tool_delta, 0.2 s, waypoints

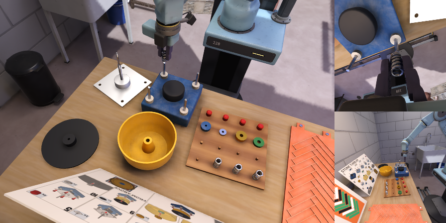R 12 453 534, 0 100 -1, -82 1 57, 18. Base. Camera 605, 2 82 58, 100 -3 0

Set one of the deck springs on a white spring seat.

R497503505499500499482
